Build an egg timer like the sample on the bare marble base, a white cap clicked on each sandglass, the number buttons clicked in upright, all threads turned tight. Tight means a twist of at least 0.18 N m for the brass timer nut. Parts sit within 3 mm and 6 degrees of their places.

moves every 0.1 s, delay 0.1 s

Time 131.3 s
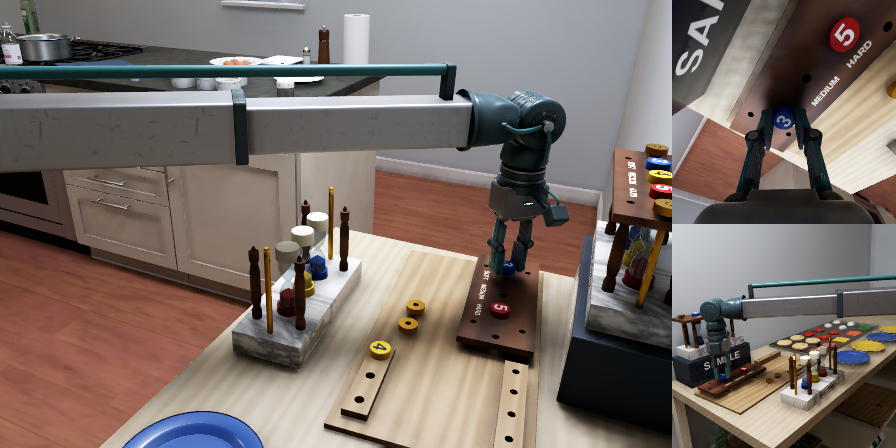C526 R568609442500600500405500470026e544551437

hold
R500502500
R500503500
R500505500
R500506500
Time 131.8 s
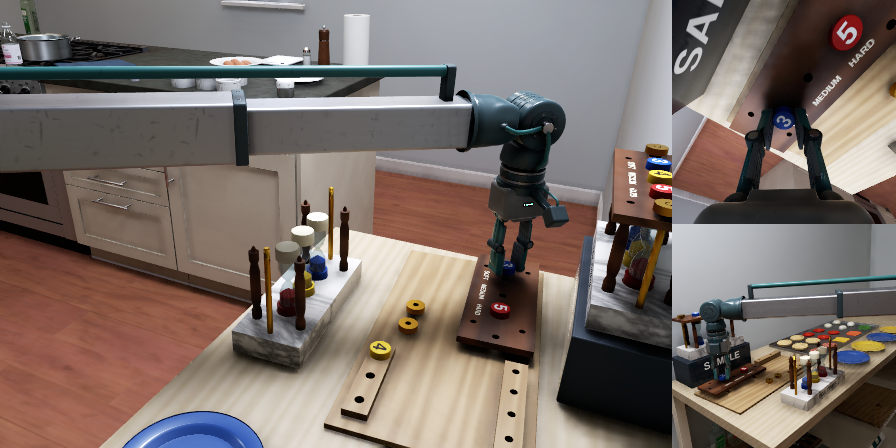C526 R568609442500600500405500470026e544552437

R500511500
R500515500
R500518500
R501522500
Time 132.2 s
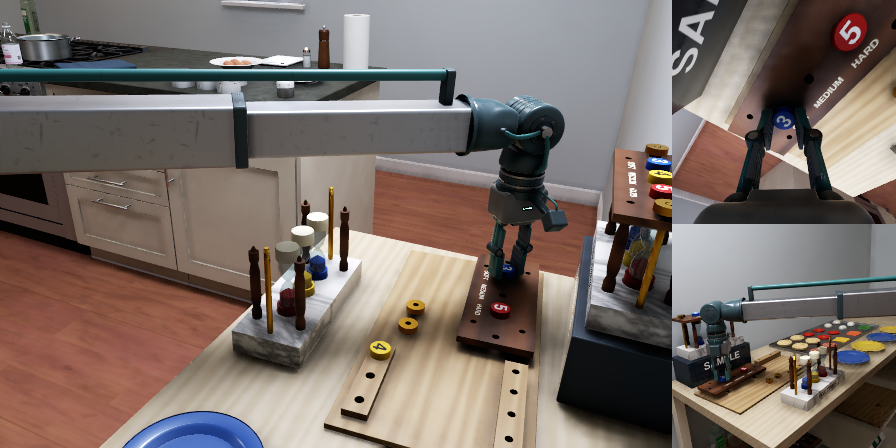C526 R568610442500600500405500470026e544553437

R501523500
R501522500
R500514501
R500500501
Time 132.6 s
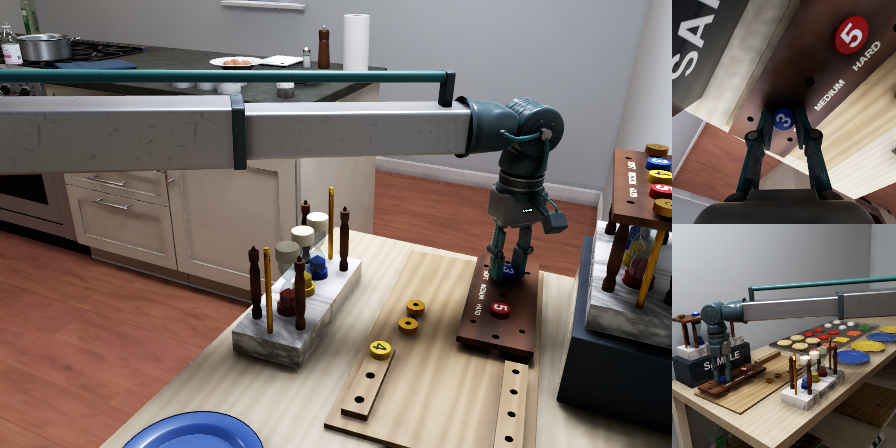C526 R568613441500600500405500470028e544556437

R500499501
R500499501
hold
hold
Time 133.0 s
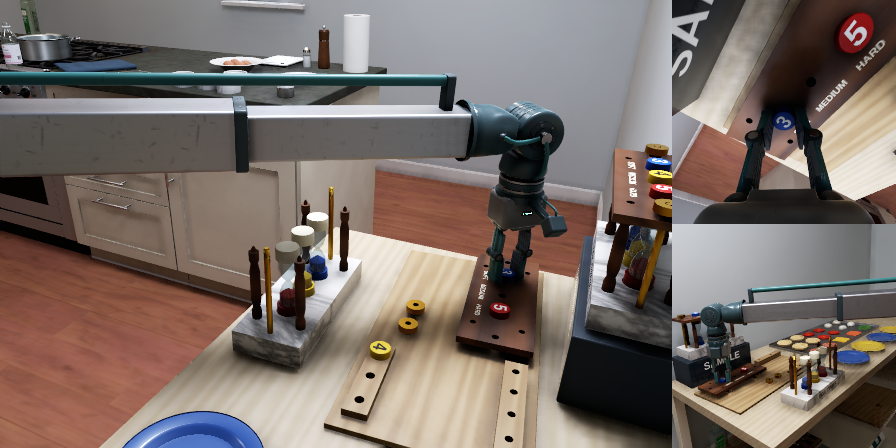C526 R568612442500600500405500470027e544555437

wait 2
R500505500
R500510500
R500515500
R500520500
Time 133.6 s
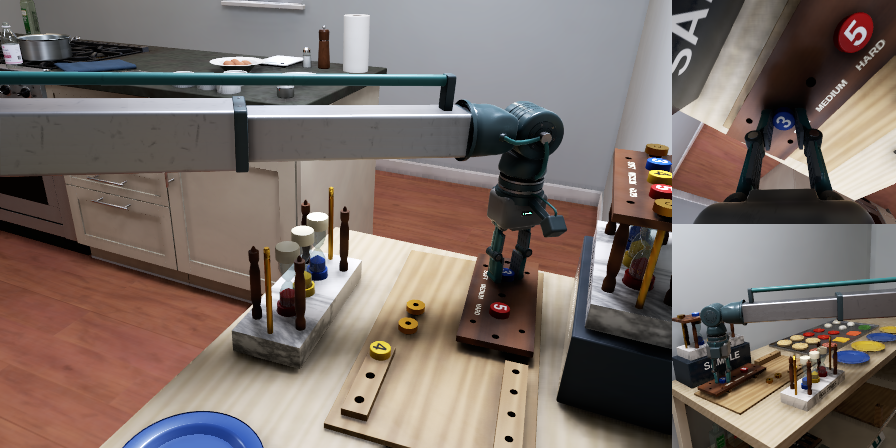C526 R568612442500600500405500470027e544555437

R500521500
R500520500
R500510500
R500501500
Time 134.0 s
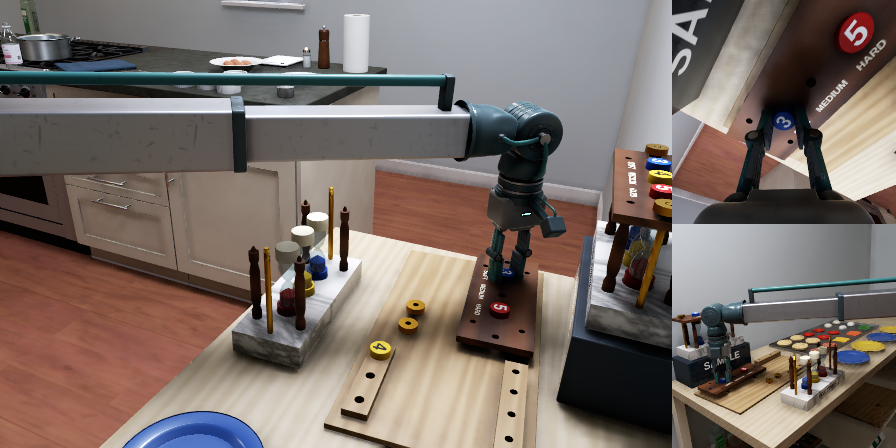C526 R568613442500600500405500470027e544556437

R500499500
R500499500
R500499500
hold
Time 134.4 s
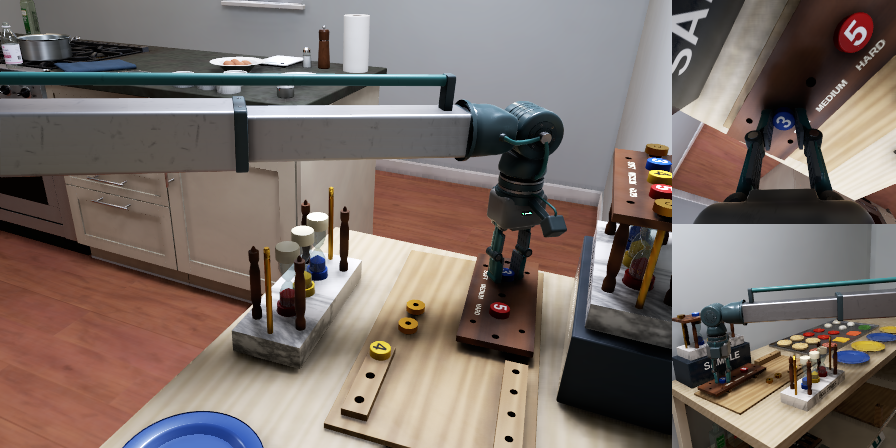C526 R568612442500600500405500470027e544555437

hold
R500505500
R500511500
R500517500
R500523500
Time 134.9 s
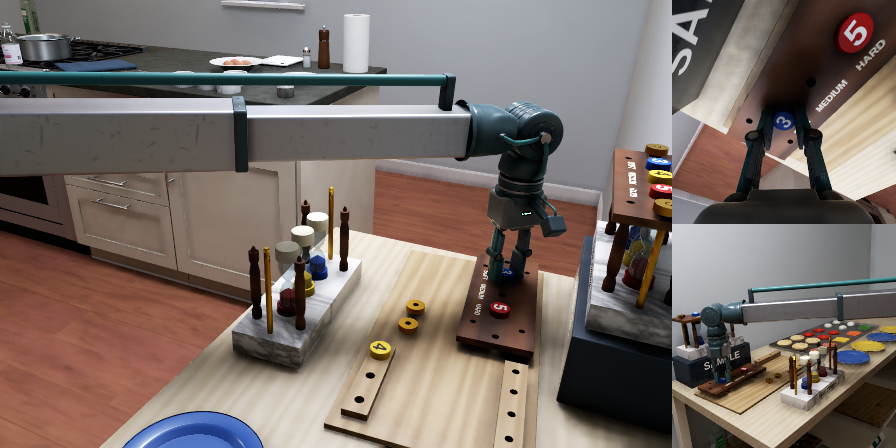C526 R568612442500600500405500470027e544555437

R500524500
R500522500
R500512500
R500501500
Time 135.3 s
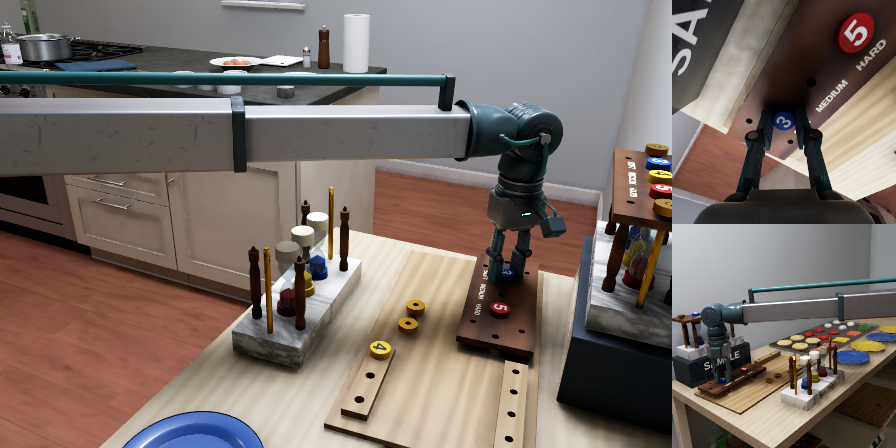C526 R568613442500600500405500470027e544556437

R500499500
R500499500
R500499500
hold
hold
